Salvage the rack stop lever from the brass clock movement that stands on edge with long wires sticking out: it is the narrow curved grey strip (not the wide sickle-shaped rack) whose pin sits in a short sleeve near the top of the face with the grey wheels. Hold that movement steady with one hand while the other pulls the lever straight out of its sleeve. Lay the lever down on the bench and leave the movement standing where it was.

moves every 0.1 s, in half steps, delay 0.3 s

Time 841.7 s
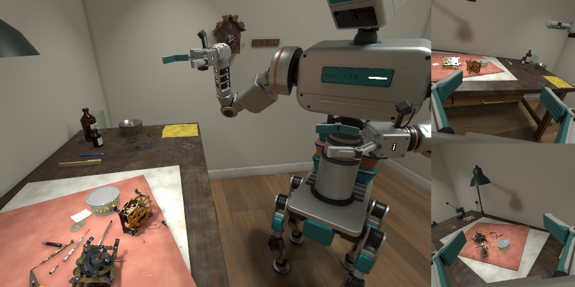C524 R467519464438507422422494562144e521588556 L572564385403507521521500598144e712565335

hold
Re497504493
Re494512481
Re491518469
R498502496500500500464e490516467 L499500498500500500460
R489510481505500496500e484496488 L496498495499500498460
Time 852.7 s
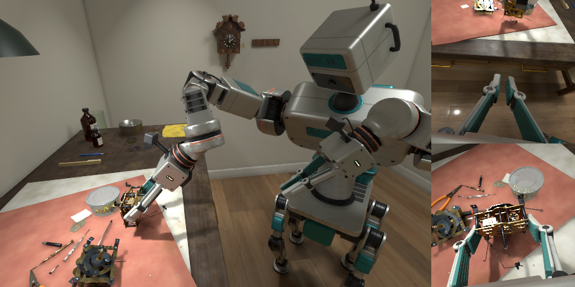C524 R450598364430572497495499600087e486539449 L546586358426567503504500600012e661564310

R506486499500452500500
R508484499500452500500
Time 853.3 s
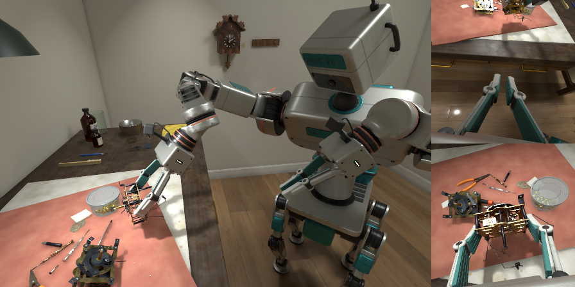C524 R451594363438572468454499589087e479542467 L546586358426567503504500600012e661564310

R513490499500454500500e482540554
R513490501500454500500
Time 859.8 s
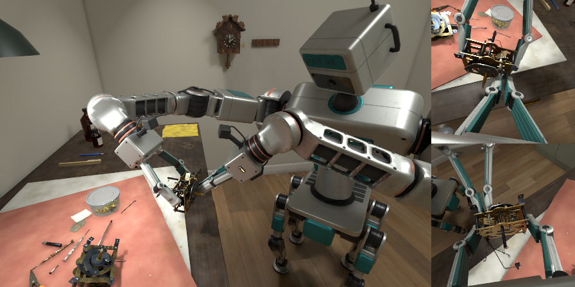C524 R480588365566572480473499404087e481554448 L493591370431569523527495596006e615571331

L501500497
L505500496
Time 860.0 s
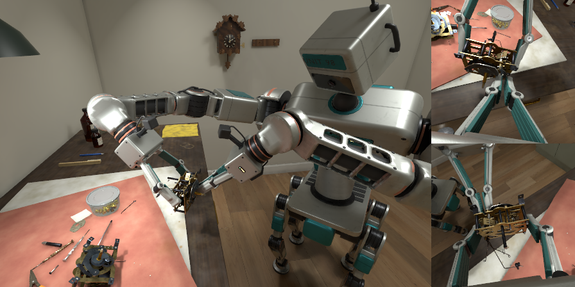C524 R480588365566572480473499404087e481554448 L493591370431569523527495596006e615571331

L507500497
L509500496
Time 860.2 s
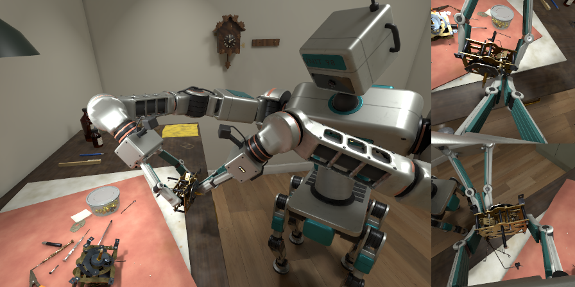C524 R480588365566572480473499404087e481554448 L493591370431569523527495596006e615571331

L511502495
L513502494
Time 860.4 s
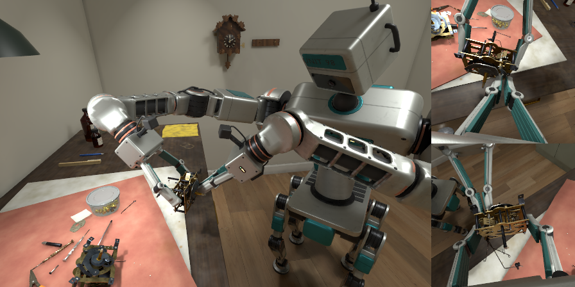C524 R480588365566572480473499404087e481554448 L494591370431569523527495596006e615571331

L515502494
L515500495
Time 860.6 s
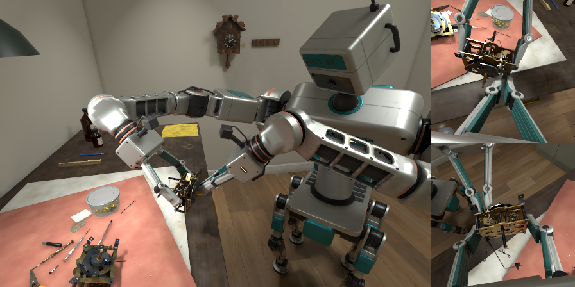C524 R480588365567572480473499404087e481554448 L494591370431569523527495596006e616571330

L516500497
L516500497
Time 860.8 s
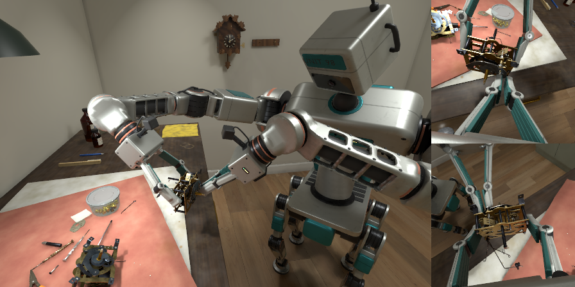C524 R480588365566572480473499404087e481554448 L495591369431569523527495596006e617571329

hold
hold
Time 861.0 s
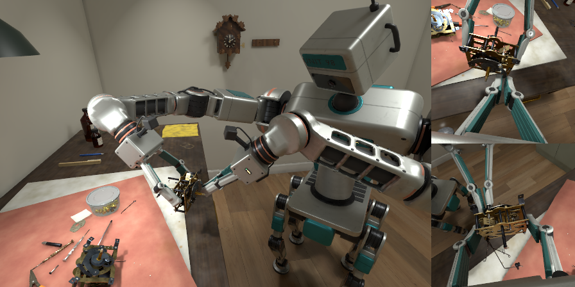C524 R480588365566572480473499404087e481554448 L497591369431569523527495596006e618572329

hold
hold
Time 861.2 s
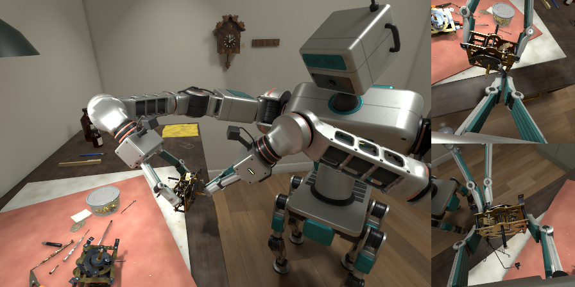C524 R480588365566572480473499404087e481554448 L498591369431569523527495596006e619572328

R488498503 L505496498507490497500
R478498505 L508494494515482494500
R470498507500510500500 L509494491522472490500
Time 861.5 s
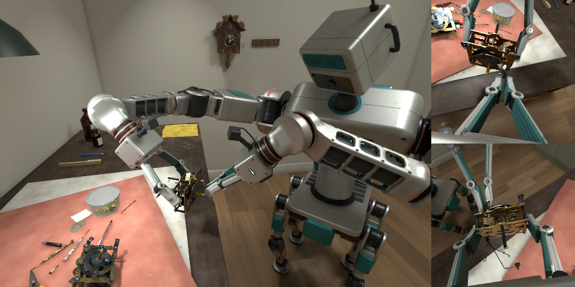C524 R480588365566572480473499404087e481554448 L498591369431569523527495596006e620572327

R472498506500518500500 L507496490526468489500
R471498504500528500500 L503498492527464488500
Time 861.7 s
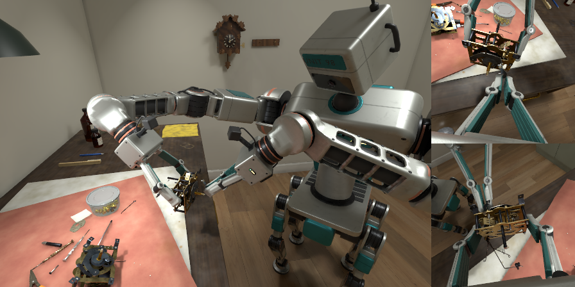C524 R479588366566572480473499404087e481554448 L499591369431569522524493597006e620572327

R475498502499530498500 L502498490530464489500
R477498502499532498500 L501498488530464489500
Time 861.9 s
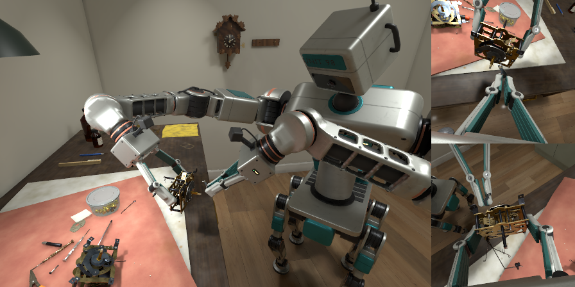C524 R476588366566572479470499404087e482554447 L499591368431569521516486598006e620571327

R478498501500532500500 L501498487530464489500
R478496501500532500500e481506561 L499498487527464488500
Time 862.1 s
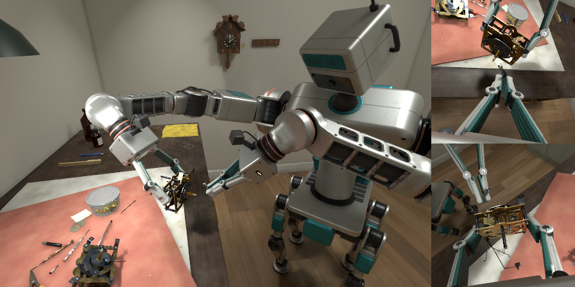C524 R474588366564572474463499407087e480554451 L500590367431570520505477597006e621569327

R480496500500532500500e484502557 L497498488527464488500
R480496500497532499500 L497500488528464490500
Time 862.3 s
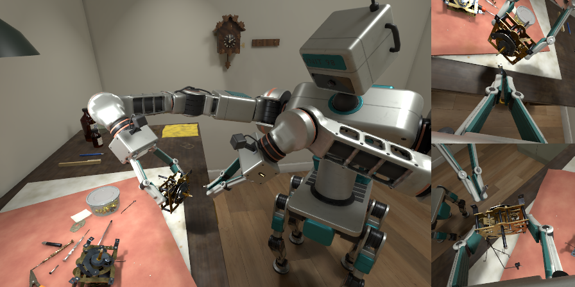C524 R472588366561572468454499411087e478555456 L500590366432570519494468595006e621568327

R480498500497532499500 L496500486528462490500e500478504
R480496500497532499500 L496502486528462490500e500478504
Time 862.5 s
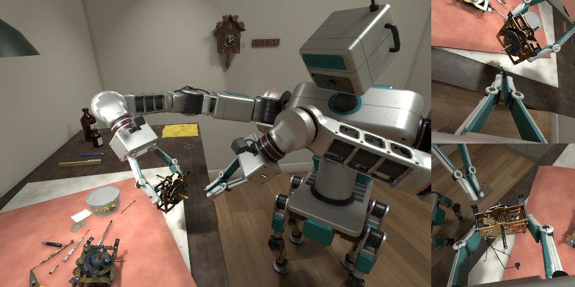C524 R470588366558572462446499416087e476556461 L500590365432571518482461590006e621567327

R480496500499532498500 L495498485526462491500
R482496499500532500500 L496500486526464491500
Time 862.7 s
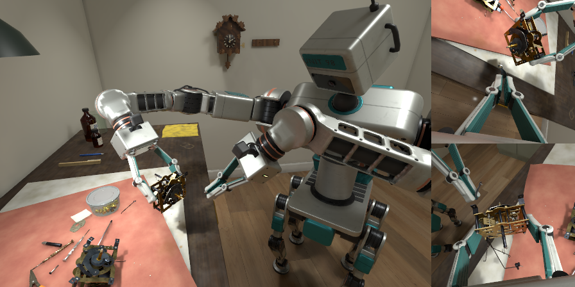C524 R469588366554572457438499422087e475556466 L499590364433572516471454584006e621565327

R482500499500532500500 L494502485527462492500
R482498499500532500500 L493502484529462492500
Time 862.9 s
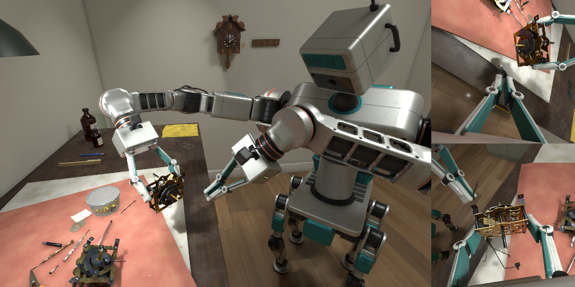C524 R467587366550572451431499428087e473557470 L499590363433573515461449576006e621564327

R483496501500532500500 L494498485527462492500
R484496498500530500500 L494500485527462492500
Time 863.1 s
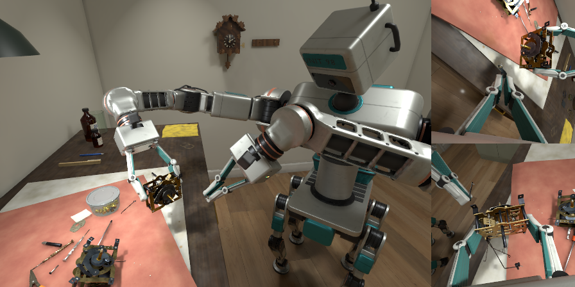C524 R465588366545572447424499435087e473557474 L499591361434574513451444567006e620562328

R484500498500530500500 L494504485527462492500
R484500498497530499500 L494504485527462492500
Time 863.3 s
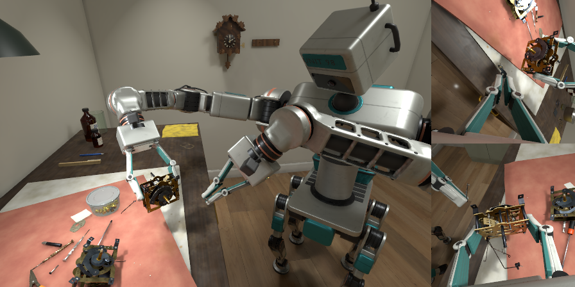C524 R464587366539572443418499443087e472558478 L498590360434574512443440556006e620561328

R484498498497532499500 L493502484527462492500
R486498498497532499500 L493502484527462492500e493482510
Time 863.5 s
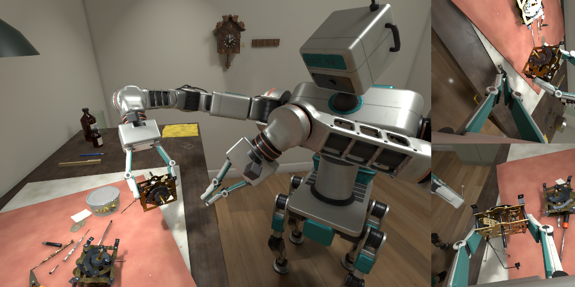C524 R462587366534572440413499450087e472558481 L497591359435575511435437544006e620560329

R486498498500532500500 L493504484527462492500
R487500499500530500500 L491506484527460492500
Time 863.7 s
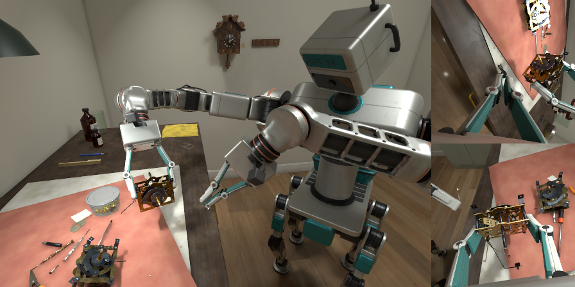C524 R461588366528572436409499459087e472559484 L497591357435576510430436531006e619559329

R487498499500532500500 L491506484526460495500
R487500499500532500500 L491506484526460495500
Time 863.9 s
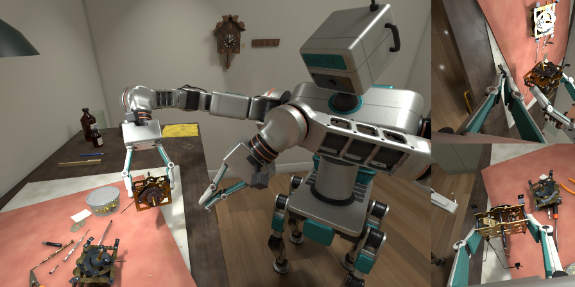C524 R460587365522572434405499468087e472559486 L496591356436576508425436517006e618558330

R488500499500532500500 L493504484526462495500
R488500499500530500500 L493504484526462495500
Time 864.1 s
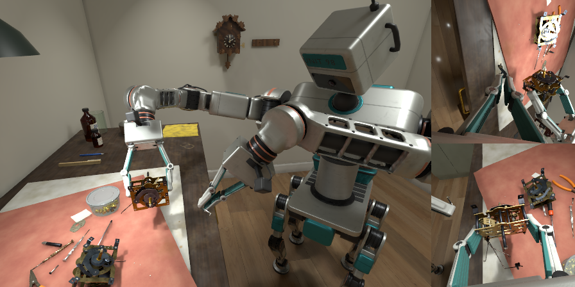C524 R458587365516572432403499477087e472559488 L495592355437577507423437503006e618557331

R488500499500530500500 L493506484526460495500
R490500498500530500500 L492508486526460495500
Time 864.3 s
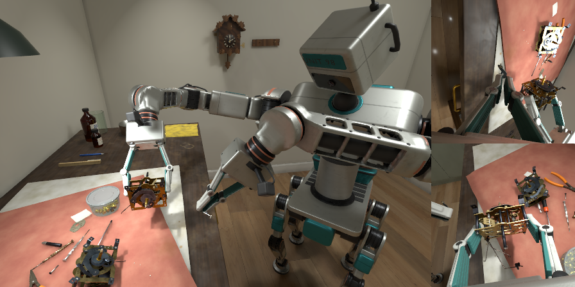C524 R457588365509572431401499486087e472558490 L494592353437578506422438489006e617556332

R490502498500532500500e503486507 L491510484526460495500e490488513
R491500500498532501500 L492510486526460495500
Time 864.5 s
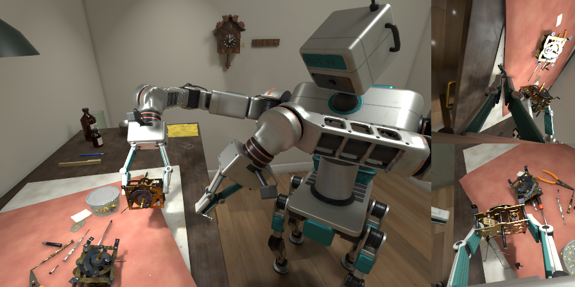C524 R456588365503572430400499495087e472558491 L494593352438578505423441475006e616556333

R491498500498532501500 L494508485524460496500
R491500500500532500500 L494508485524460496500
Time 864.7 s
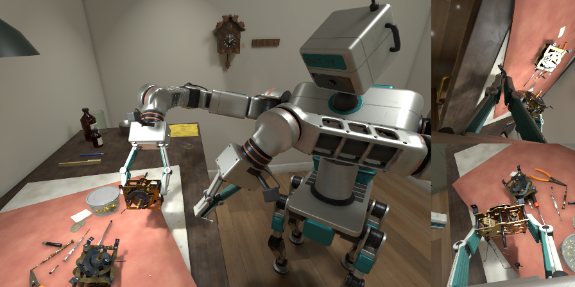C524 R455588365496572431400499505087e472558492 L493594350439579504426445461006e616555333

R490502498500532500500 L494512485524460496500
R493502499500532500500 L494512485524460496500
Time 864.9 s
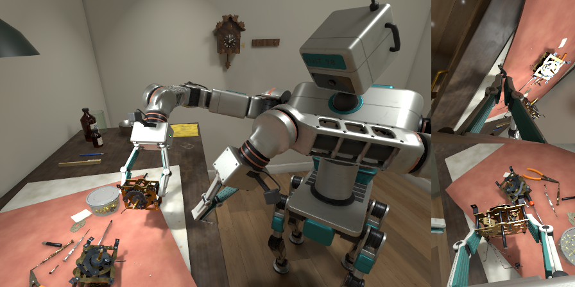C524 R454588365489571431401499514087e472556492 L492594349439580503431449449006e615554335

R493502499500532500500 L495512485524460496500
R494500501500530500500e500498485 L496512486524460496500
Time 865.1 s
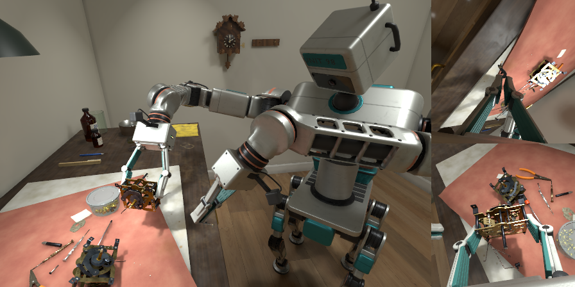C524 R454588365483572432403499524087e472555492 L492595348440580501437454437006e614553336

R493502499500530500500 L494516487525460498500
R493502499500532500500 L495516489525460498500e493492510
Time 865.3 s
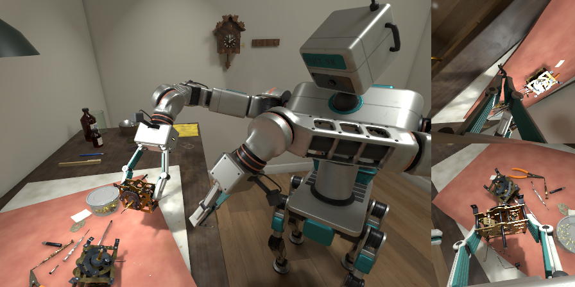C524 R453589364476572434406499533087e473554491 L491596347441581500445460427006e613553337

R495502498500532500500 L494516487525460498500
R496500500500532500500 L496514486523458497500
